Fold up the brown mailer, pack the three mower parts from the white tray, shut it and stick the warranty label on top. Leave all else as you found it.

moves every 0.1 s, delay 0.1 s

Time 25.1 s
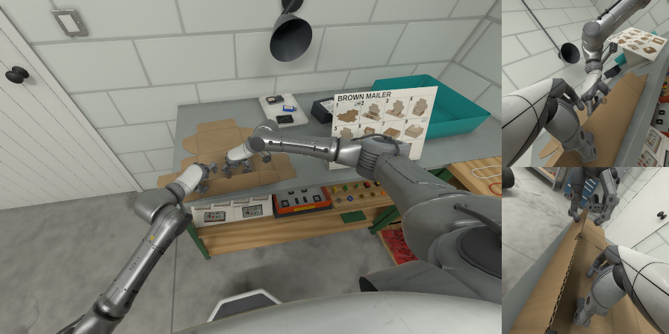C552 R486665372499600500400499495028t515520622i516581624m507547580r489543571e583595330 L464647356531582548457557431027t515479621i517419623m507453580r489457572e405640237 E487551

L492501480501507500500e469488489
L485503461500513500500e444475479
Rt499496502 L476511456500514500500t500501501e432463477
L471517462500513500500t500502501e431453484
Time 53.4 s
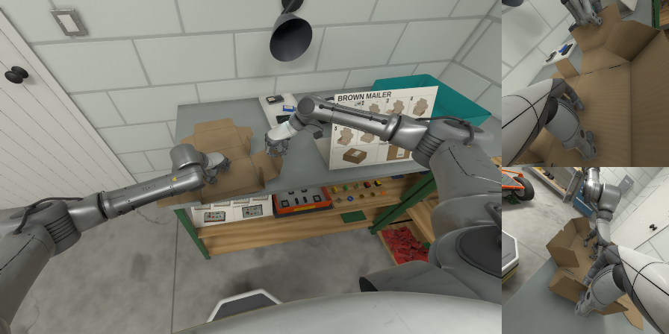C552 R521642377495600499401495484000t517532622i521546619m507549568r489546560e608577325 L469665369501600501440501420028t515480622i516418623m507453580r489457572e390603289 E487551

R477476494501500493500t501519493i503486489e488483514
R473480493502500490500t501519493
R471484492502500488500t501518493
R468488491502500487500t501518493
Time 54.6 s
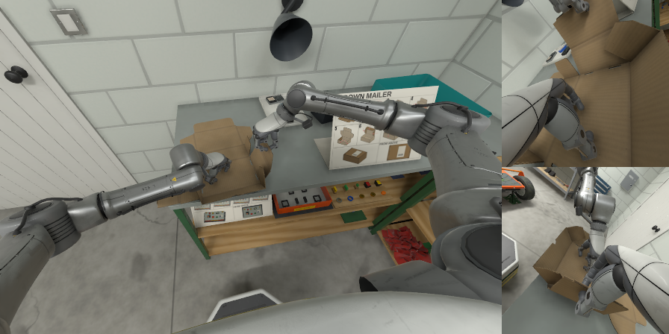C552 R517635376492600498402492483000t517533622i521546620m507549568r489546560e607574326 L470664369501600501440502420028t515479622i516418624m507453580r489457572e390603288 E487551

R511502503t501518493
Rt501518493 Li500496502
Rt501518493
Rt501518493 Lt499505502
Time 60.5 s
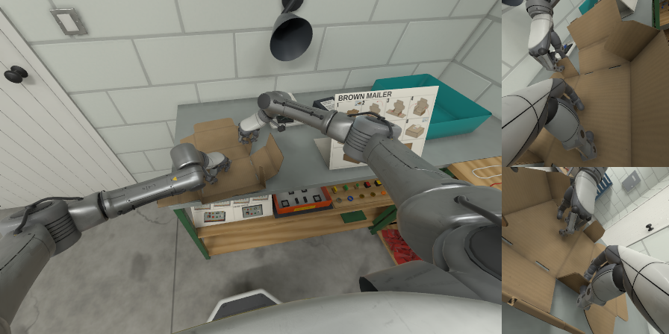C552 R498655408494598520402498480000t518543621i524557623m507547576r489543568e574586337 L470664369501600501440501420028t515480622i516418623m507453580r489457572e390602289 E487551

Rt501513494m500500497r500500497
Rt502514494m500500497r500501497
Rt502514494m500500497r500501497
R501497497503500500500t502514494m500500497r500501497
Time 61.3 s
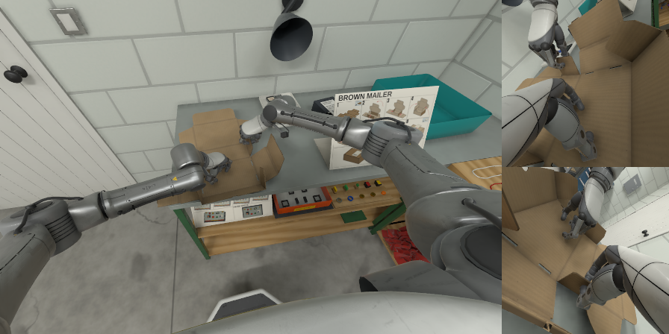C552 R499651401491593537402498480000t518543622i519557624m507548568r489545561e589587331 L470664368501600501440501420029t515481622i517419623m507453580r489457572e390602289 E487551

R505496470516499505500t501514493i503485491
R504501470515500505500t501515493
R503507470514500505500t501515493
R503511473514499504500t502515494
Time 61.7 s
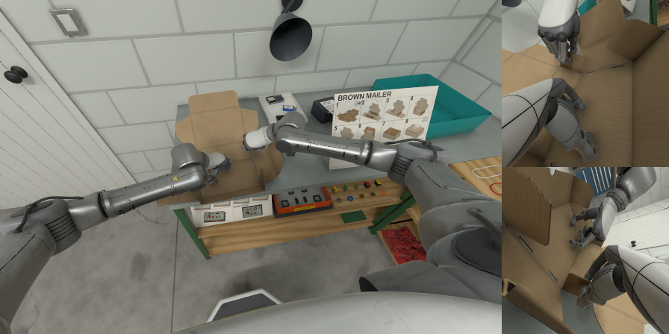C552 R501651391485581557402496479000t518543622i520557624m507548568r489547560e602596319 L470664368501600501440501420029t514481622i518419623m507453580r489457572e390602289 E487551

R503515477513499504500t501515494 Lt499506503i498496503
R501514483509500503500t501515493
R500510490504500501500t502515493
Rt502515494 Li498496502
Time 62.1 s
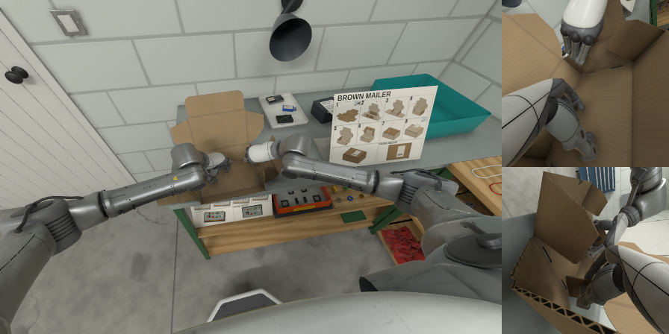C552 R502654385482572567402495478000t518543622i520557623m507548568r489547560e605607309 L470664369501600501439501420029t514481622i517419624m507453580r489457572e390602290 E487551

Rt502515494 Li497495502
Rt502515494 Lt499505502
Rt502515494
R499504498t502515494
R500505497t502515494 L494504497499501501500
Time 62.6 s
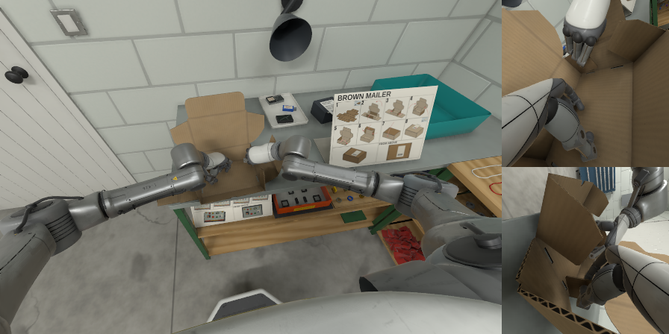C552 R502655385482572567402495478000t518543622i520557623m507548568r489547560e605607308 L470664369501600501440501420029t515481622i516418624m507453580r489457572e390602289 E487551

R501506496500500500500t502515494 L494483497499506501500
Rt502515493i502485492 L494462498500509501500t499503501i499498501
R500504497 L497446498500511500500t501493499i501507498m500500499r500500499
L495447494500512501500t501485497i502514496m500500497r500500497
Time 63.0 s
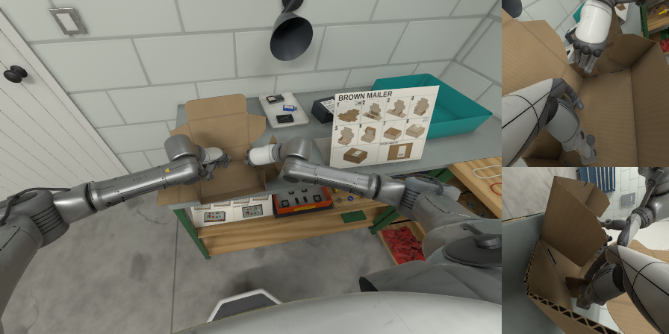C552 R503655383481571568402495478000t518543622i521556624m507548568r489547560e607608306 L469651367500600500431500428032t514483624i516416625m507453580r489457572e385592291 E487551

L490456489501514503500t502481495i503518494m500500496r500500497
L484468484501516505500t500502499i500497500m500500502r500500501
L479481480502517507500m500500502
L477489478503516508500m500500502
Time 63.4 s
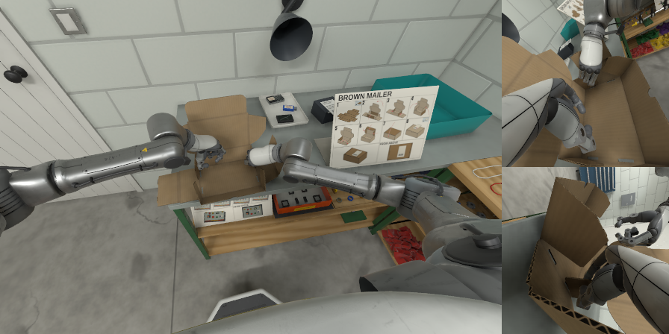C552 R503655383481571568402495478000t518543622i521556624m507548568r489547560e607608306 L461637360492600505415496447025t515478622i517420623m507453579r489457571e376578292 E487551

L476492477503516508500m500500501e481476490
L476493476503516509500e482474490
L476493476503516509500t500501500
L477493476502516508500
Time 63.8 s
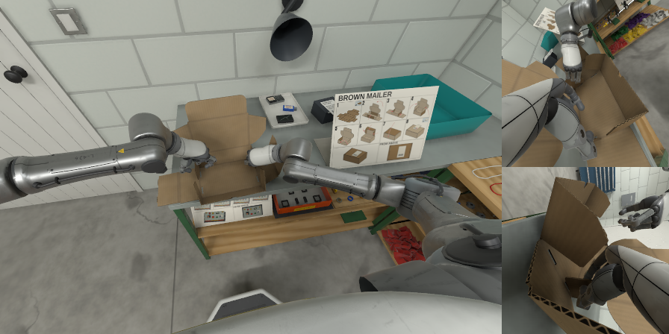C552 R503656383481571568402495478000t518543622i521556624m507548568r489547560e607608306 L452635352482598513407488464027t515480622i517419623m507453580r489456571e368568287 E487551

L476493476503516508500
L476493476503516509500
L476493476503516509500
L481494481502513507500
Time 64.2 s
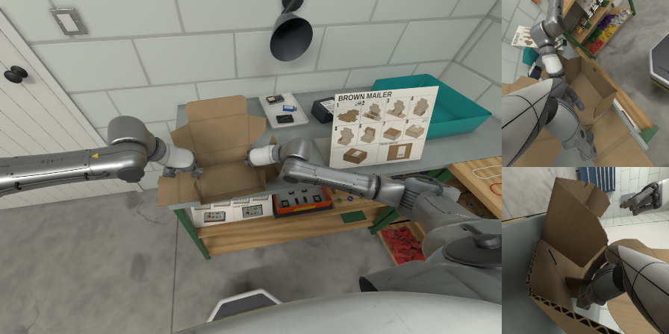C552 R503656383481571568402495478000t518543622i521556624m507548568r489547560e607608306 L440632342474593525404476488028t515480622i517419623m507453580r489456571e361560280 E487551

L490496490
L497498497
hold
L500500499500500501500
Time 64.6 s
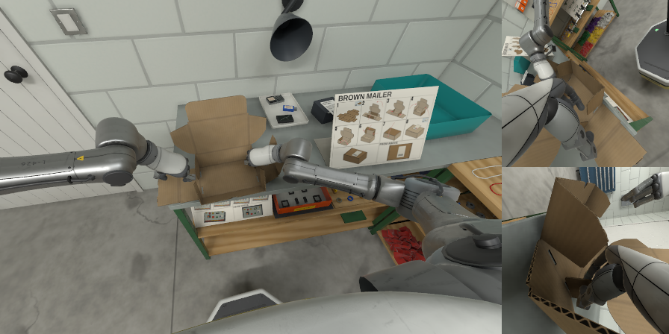C552 R503656383481571568402495478000t518543622i521556624m507548568r489547560e607608306 L439631341473593525404475491028t515480622i517419623m507453580r489456571e359558278 E487551

hold
hold
Lt500498501i499497501m500500501
Lt502486504i500480504m499498516r500501505
Lt507456503i502453499m498474546r499494532
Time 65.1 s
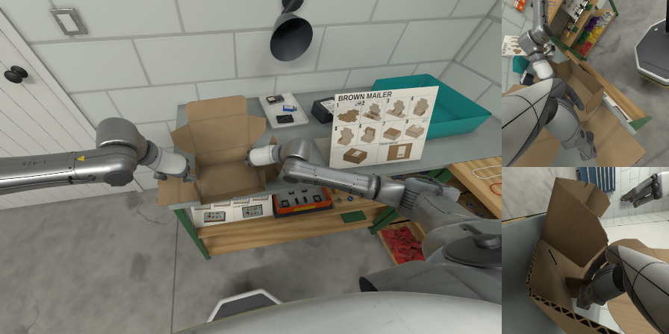C552 R503656383482571568402495478000t518543622i521556624m507548568r489547560e607608306 L439632341473593526404474491027t515476624i516412626m506453585r489457573e359558278 E487551

Lt512433489i509444489m497419549r495452557
Lt513433475i511452478m499387510r490404538
Li509474482m500412481r490401501
Lt505480484i505489490m501461476r500442481
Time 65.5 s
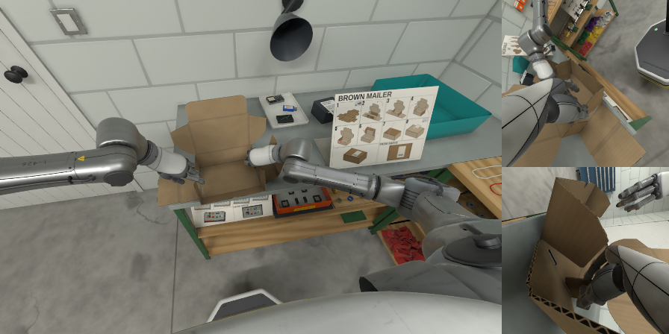C552 R503656383482571568402495478000t518543622i521556624m507548568r489547560e607608306 L439632341473593525404474491038t527407612i526352611m504355627r480385630e359558278 E487551

Lt502494494i502500500m501497496r502481487
Lt500501500i499517512m500512509r503495496
Lt499504504i497542515m500535517r502515508
Lt499506505i497549507m500553509r503543512
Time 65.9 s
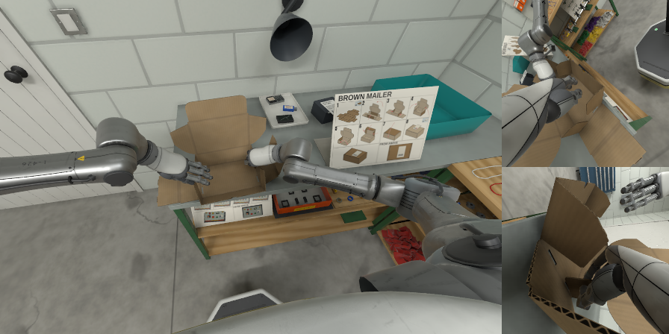C552 R503656383482571568402495478000t518543622i521556624m507548568r489547560e607608306 L439632341473593526404474491029t530397603i528359615m505346620r481350612e359558278 E487551

Lt498506506i498541497m501551499r504556503
Li499522495m500534491r503542494
Li500514496r501521493
Li500513497m500506497r500508496
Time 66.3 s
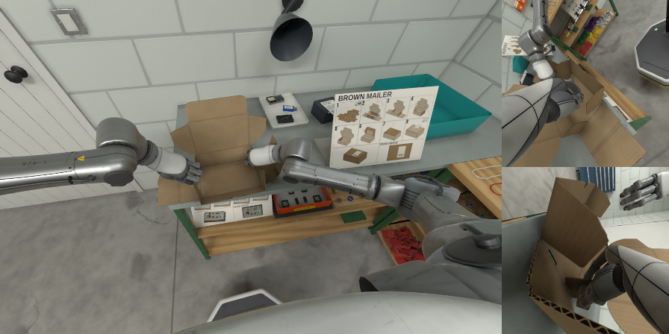C552 R503656383482571568402495478000t518543622i521556624m507548568r489547560e607608306 L439632341473593526404474491000t528404609i525397619m505406622r486410617e359558278 E487551

Lr500504498
R500503498 L499505499t500501500i499512497
R500504497 L498517499500501500500
R500504497 L497525500i500511498
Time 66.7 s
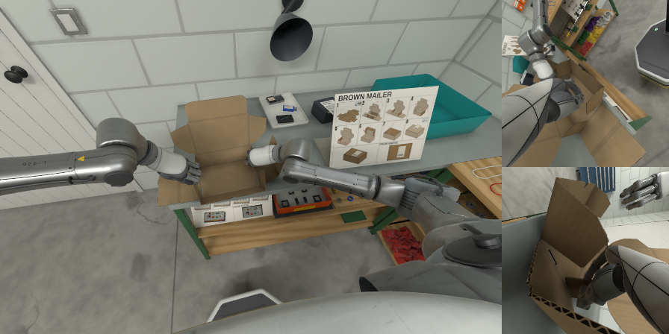C552 R503656383482571568402495478000t518543622i521556624m507548568r489547560e607608306 L439633341473593526404474491000t528405609i525397619m505409620r486415614e360560278 E487551

L497524501499501499500t500500499
L498518505497500499500t500500499
Rt504516493 L497511511494500499500
L496509514491500499500t500500499
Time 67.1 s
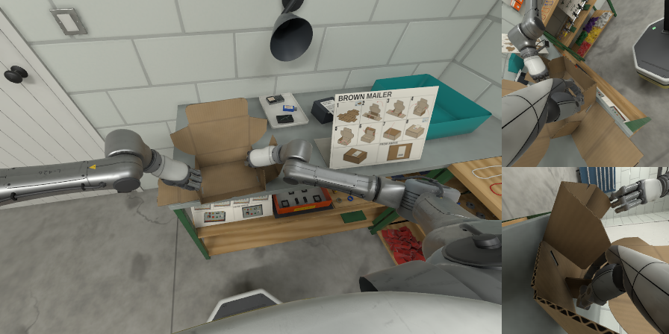C552 R503657383482571568402495478000t518543622i521556624m507548568r489547560e607609306 L438642343475594523403476493000t528406610i525398618m505410620r486415614e361563280 E487551

L495510516490500499500t500500499i500511498
L496510516490500500500t500500499i500510498
Rt505516493i502486492 L495510516490500500500t500500499m501499501
Rt505516493 L496510515490500500500t500500499
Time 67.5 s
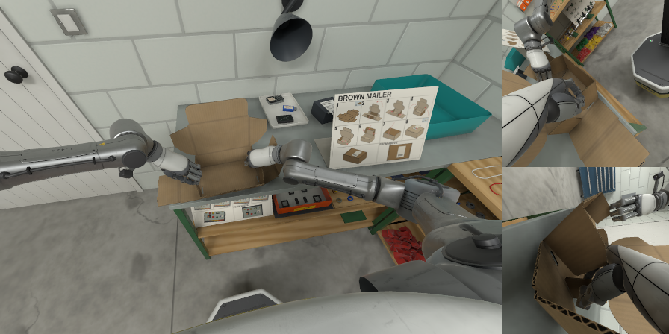C552 R503657383482571568402495478000t518543622i521556624m507548568r489547560e607609306 L436644350479597510402479496000t528408610i525399618m505409620r486415614e366562287 E487551

Rt504516493 L496511514490500501500i500510498
Rt505516493i503487492 L497509510492500501500m501500500
Rt505516493 L499506504i500508499
Rt505516493 Li500507499
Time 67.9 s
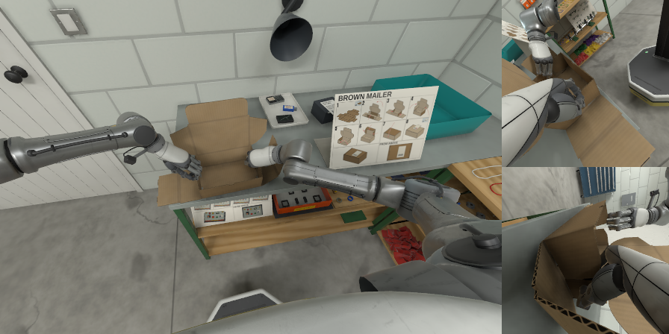C552 R503657383482571568402495478000t518543622i520556624m507548568r489547560e607609305 L435647355482598498402482498000t527409609i525399617m506409620r486415614e372564292 E487551

Rt505516493 Lt500500499
Rt505516493 Li500509499m499501500
Rt505516493 L499503500499501502500i500511498
R499501499t505516493 L498505502498500501500i500512497
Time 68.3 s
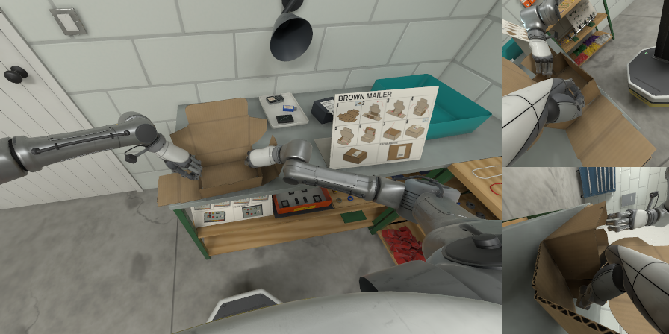C552 R503657383482571568402495478000t518543622i520556624m507548568r489547560e607609305 L435647355481598497402481499000t527409609i525400617m505409620r486415614e372565292 E487551

R499500500t505516493 L498508503498500501500i500514497
Rt505516493 L499511501t500499499i500515496
Rt505516493 L499511499i500516495
Rt505516493 L499509497t500499498i501517494
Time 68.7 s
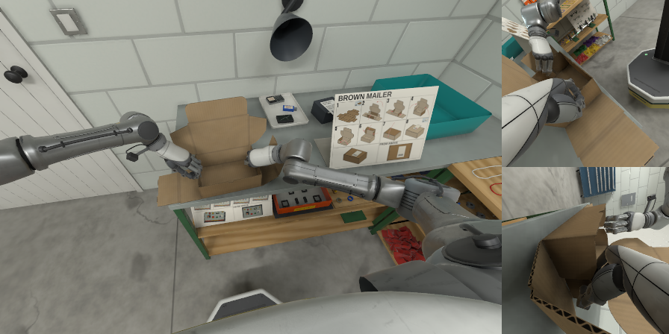C552 R503656383482571568402495478000t518543622i520556623m507548568r489547560e607608306 L435649357482598496402482498000t527411610i524402616m505410620r486416614e374567293 E487551

Rt505516493 Li501518493
Rt505516493 Lt500499498i501518493
Rt505516493 Lt500499498i501518493r499499501
Rt505516493 Lt500500498i501518493
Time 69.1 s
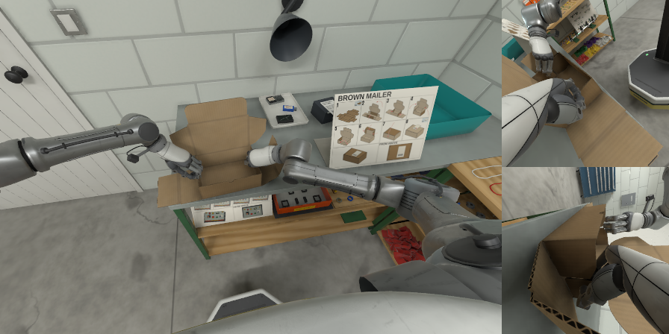C552 R503656383481571568403495478000t518543622i520556624m507548568r489547560e606608306 L435650357483599496401483498000t527413610i524404614m505410620r486416614e373567293 E487551

Rt505516493 L498506496498500503500t501498497
R499501500t505516493 L498506495497499503500t500499498i501518494
L499506495496499503500t501498497i501518494e505498505
L499506495t500498499i501519494m500499500
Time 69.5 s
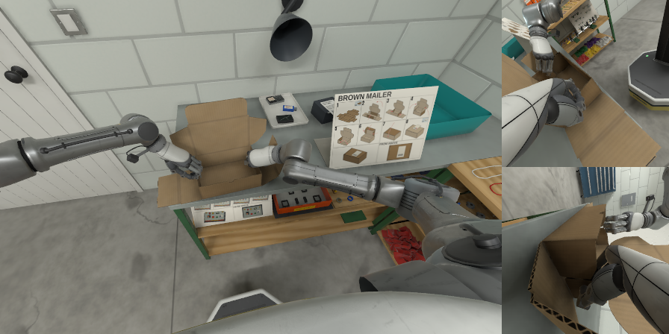C552 R503657383482571568402495478000t518543622i520556623m507548568r489547560e606608306 L435650356484598493401484497000t526415609i524406613m505410620r486416614e374566294 E487551

Lt501497498i501519493
Lt500498499i501519493m501498500
Lt501496498
hold
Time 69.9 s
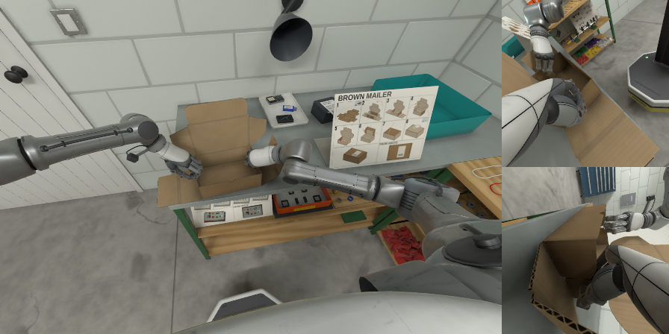C552 R503657383482571568402495478000t518543622i520556623m507548568r489547560e606609306 L435650356484598493401484497000t526417610i524408613m506409620r486415614e374566294 E487551

Lr499499501
R500500501 L500505496m500501500
R499498502 L500503495t501496498r499499502
R499498502 L499500495
R499498501 L499498496i502518493r500500501
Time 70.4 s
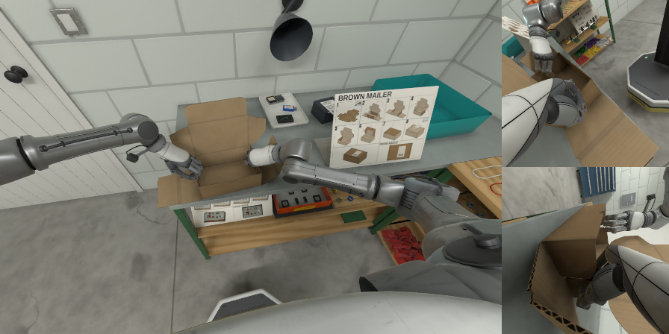C552 R503656383482571567403495478000t518543622i520556624m507548568r489547560e606608306 L435649355483598492402483497000t526416610i524408613m505409620r485415616e373565293 E487551

L500497497
Lm499500500r501501499
hold
L500500498i500519492
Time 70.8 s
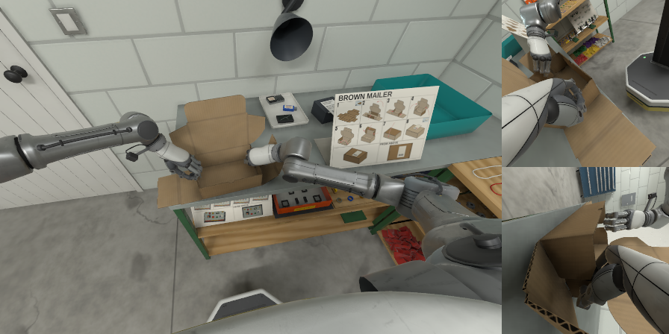C552 R503656384482572567403495478000t518543622i520556624m507548568r489547560e606608306 L435648355482598492402482498000t526416610i526407613m505409620r486416615e373565293 E487551

hold
L500501497m501500500
L500503497499500501500t501497499
L500506496t501497498
L500507496499499500500t501497499
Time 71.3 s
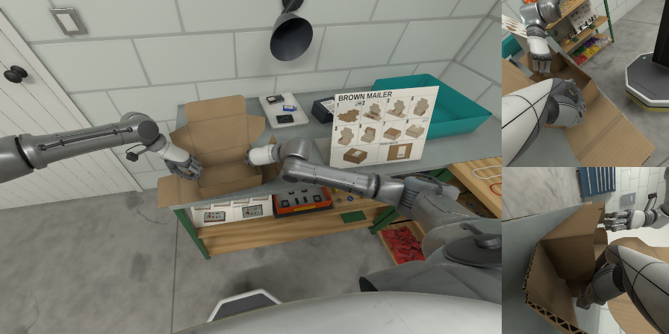C552 R503656384482572567403495478000t518543622i520556624m507548568r489547560e606608306 L435649355482598491402482498000t526416610i525408613m505410620r486416615e374565293 E487551

L500508495
L499506496499500502500t500499500i501518492
Lt501497499m500499501
Lt500499500r500499500
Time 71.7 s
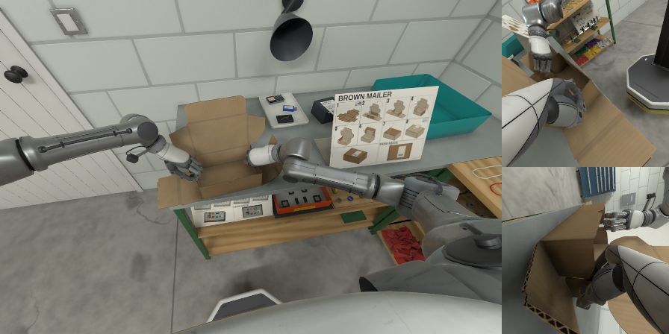C552 R503656384482572567403495478000t518543622i520556624m507548568r489547560e606608306 L435649354484598491401483496000t526416610i526408613m505410619r486416614e373566293 E487551

Lt501496499m500498501
Lt501497499
Lt500499501r499500500
Rt502509496i501492496 L499505497t501497499m500498501
Rt500501500i500499500 L499506498t500499500
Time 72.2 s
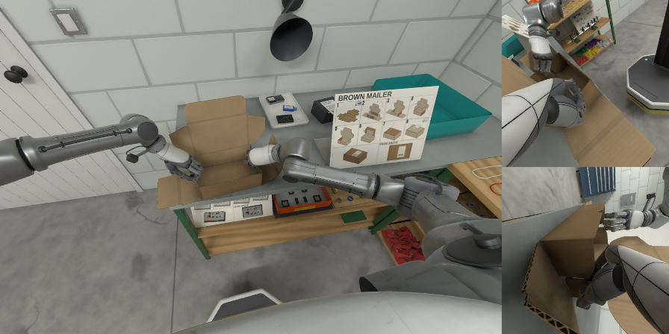C552 R503656384482572567403495478000t518543622i520557624m507548568r489547560e606608306 L435649354484598491401483496000t526417610i526408613m505410619r486415614e373566293 E487551

R500499499t500499500i500501500 L499507499t501496499
Lt501497498
R500499499t500499499i500501499 Lt501497499m500498501
Lt501497498
R502491494499500499500t499496500i499504500 Lt500497499m500498501r499499501
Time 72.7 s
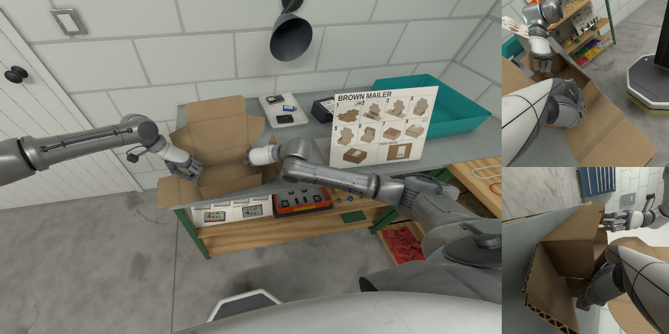C552 R503656384482572567403495478000t518541622i519559624m507548568r489547560e606608307 L436649355484598491401484497000t526417610i526408613m505410620r486416613e373566293 E487551

R506476484496500499500t499492500i499509500m500498504r500498505
R508465479493500499500t498490500i498511500m500499508
R509463483489499499500t498489500i498511500m500499509r500499506 Lm500497502r499499502
R509465490486499499500i499508500m500500507r500499506
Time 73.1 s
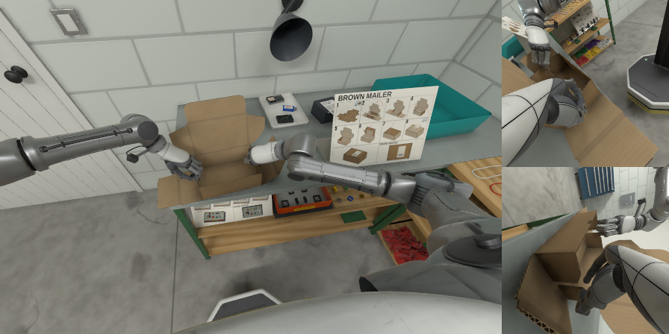C552 R506644376482578560403495478012t516530622i518571624m507547575r489545566e613598309 L435649355484598491401484497000t526417610i526408613m505410620r486415614e373566294 E487551

R508469497484499500500t499497500m500500504
R507471500483499501500r500499503 Lr498500501
R507471501483499501500m500500501
R508472501483499500500 Li499518492
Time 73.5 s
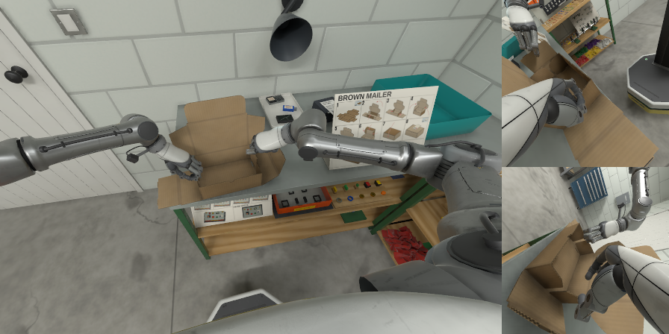C552 R509633375481588543403490479018t516527622i517575624m507547579r489544570e617580316 L436649355484598491401484497000t526417610i526408613m505409620r486415614e373566293 E487551

R508472502483498500500r500500501 Lr498501501
R505476501486498501500 Lm500497501
R502486500492499501500
hold
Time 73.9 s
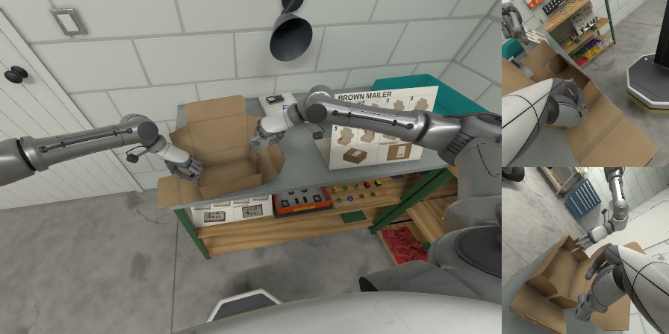C552 R512623374479595523403484480018t516527622i517575624m507547580r489544571e617571320 L436649355484598492401484497000t526417610i526408613m505409620r486416614e373566293 E487551

hold
hold
R499500500t500499501i500501501m500500501 Lm501498500
Rt498494506i500508507m499501510
Rt496482512i502522512m498512534
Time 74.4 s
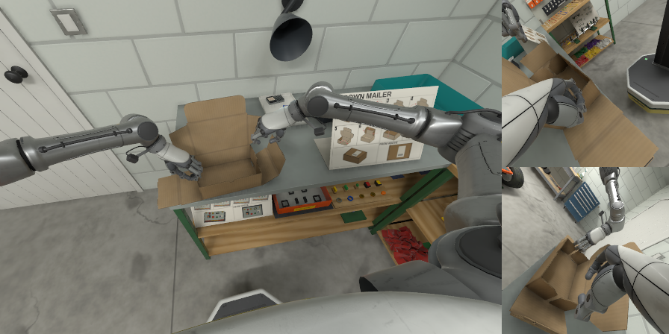C552 R512623374479595522403484480019t516526623i517576625m507546581r489544571e617571320 L436649355484598492401484497000t526417610i526408613m505409620r486416614e373566293 E487551

Rt494470511i505530510m499543550
Rt495471504i507523504m501556540 Lt501496498
Ri506510500m502549519 Lt501497499r499499501
Rt499492498i504505499m501527503 Lt501496499m501499501
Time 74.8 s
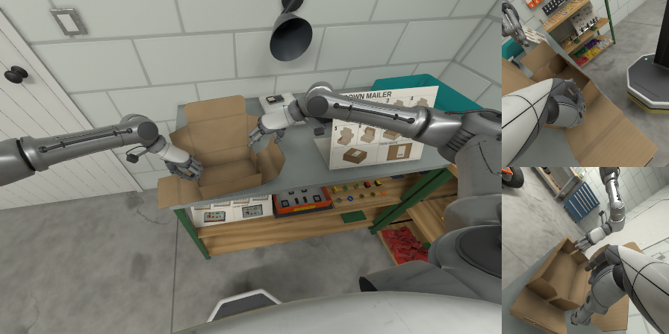C552 R512623374479595522403484480090t509495634i523608636m506594634r489544571e617571320 L436649355484598492401484497000t526417610i526408613m505409620r486416614e373566293 E487551

Rm500512500 Lt501497499
Lt500499500
R505500501497502500500t501505501i500499500m500496500 Lt501497499r498499501
R517500505491504502500t501509501i500495500m500491500 Lt500498500
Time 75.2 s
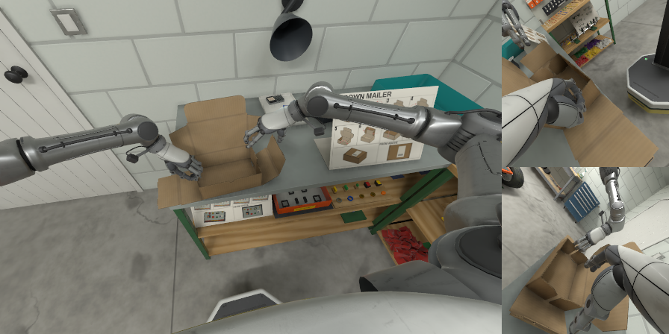C552 R513623374480596521403484481103t509492633i526609636m507611635r489544571e617571320 L436649355484598492401484497000t526417610i526408613m505409620r486415614e373566293 E487551

R527500508487506503500t502511501i500493500m500488500 Lt501495498m501499501
R531500509486507504500t502510500i500495499m500489500 Lt501495497
R533503508487507506500t502509500i500497498m500489500 Lt501497498
R535510507489508509500t502509500i500496499m500489500e512507486 Lt500498500m502499501r499500501
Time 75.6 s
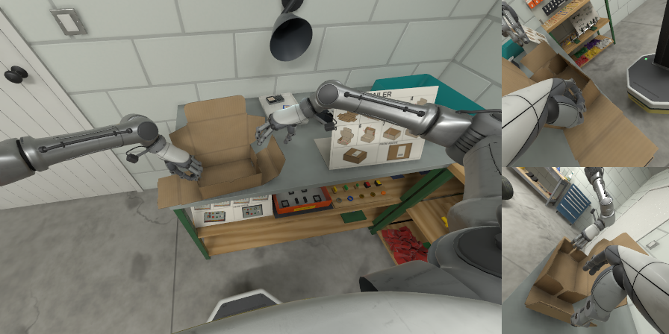C552 R526624377474596505404474494077t511505634i525600636m506596635r489544571e621571316 L435649355484598492401484497000t526417610i526408613m505409620r486415614e373566293 E487551

R537516507493508511500t502510500i500493500m500489500 Lt501496499
R536520506497508513500t502510500i500490500m500489500 Lt500498500i499518492
R528518504500507511500t501509500i500490500m500490500 Lt501496498
R514510502500504506500t501508500i500490500m500495500 Lt501496497r498501501
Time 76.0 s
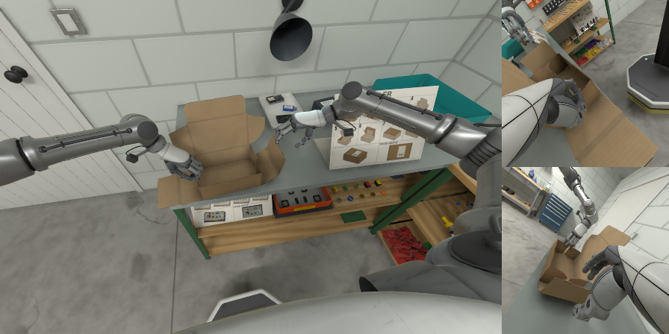C552 R539630379459591503409459506055t513516634i525591636m506584635r489544571e627577306 L435649355484598492401484497000t526417611i526408613m505410620r486415614e373566293 E487551

Rt500502500i500490500m500497500 Lt501497499m501498501
Rt500502500i500495500 Lt501496499
Rt500502500i500495500
Rt500505499i500497499m500497499r500500499 Lt501496498
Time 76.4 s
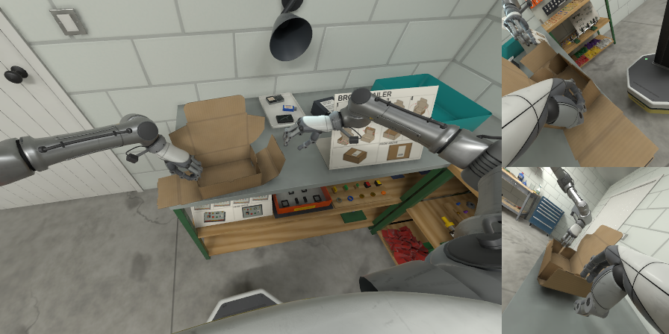C552 R540632380456590503410456508043t514521634i525581636m506579635r489544571e627578306 L435649355484598492401484497000t526417611i525408613m506410620r486416614e373566293 E487551

R500500499t500501500i500498500m501500500r500499500 Lt501496497
Rr500499500 Lt501497498r498499501
Rt500499500 Lt501496498m500498501
R498499499r500501500
Lt501495498m500497501
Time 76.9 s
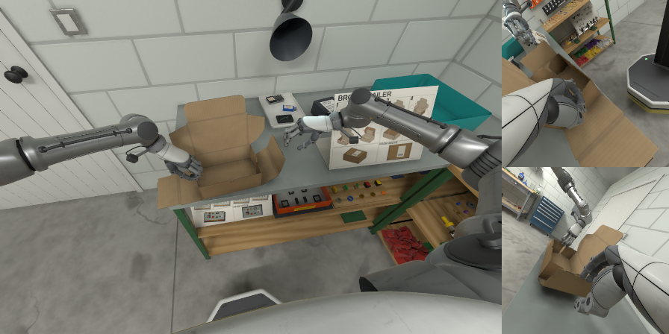C552 R540632380456590503410456508040t514523634i525579636m507579635r489543571e627578306 L435649355484598492401484497000t526417611i525408613m505410620r485416614e373566293 E487551

Lt501496498
Lt501496497
hold
R499502499 Lt500498499r499499502
R498520497501499501500 Lt501496498
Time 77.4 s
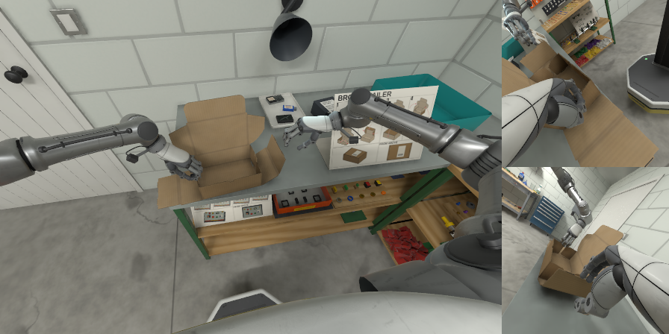C552 R540633380456590504410456508040t514523634i525579636m507579635r489544571e627579306 L435649355484598492401484497000t526418611i525408613m505409620r486415615e373566293 E487551

R496539494501499503500e491525497 Lt500498500
R487531492500498503500 Lt501496498r499500501
R477511493500497502500 Lt501494497
R471496494501496502500 Lt501495497
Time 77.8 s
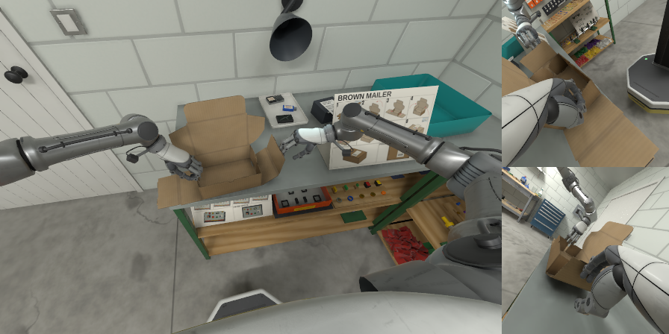C552 R535643377453588502412453505040t514523634i525579636m507579635r489544571e623587306 L435649355484598492401484497000t526418611i525408613m505409620r486415615e373566293 E487551

R470491494501495502500 Lt501496498m501498502
R472494495500493502500m499500500
R473499496499492503500 Lt501496497r499500500
R474505498499491503500 Lt501496498
